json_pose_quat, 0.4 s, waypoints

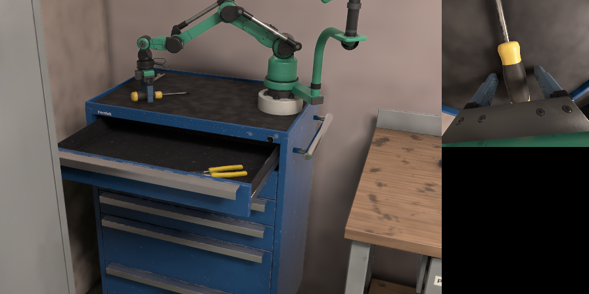R 386 -217 975, 0 0 -100, -4 100 0, 61. Camera 782 1438 1543, -34 -85 -41, -93 37 1
{"arm": {"position": [0.386, -0.217, 0.975], "rotation": [0.001, 0.021, -1.000, -0.001], "gripper": 0.061}}

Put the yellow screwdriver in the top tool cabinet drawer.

{"arm": {"gripper": 0.024}}
